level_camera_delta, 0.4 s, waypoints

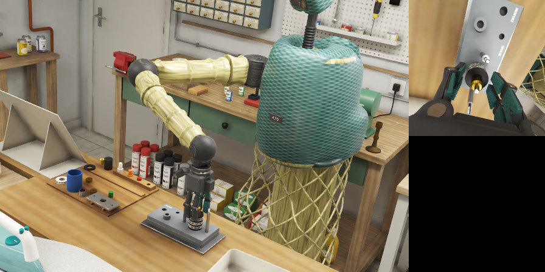R 62 934 1540, 0 100 0, 56 0 83, 55. Camera 1042, 4 39 92, 100 -9 0

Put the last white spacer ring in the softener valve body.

R500487499500500500501
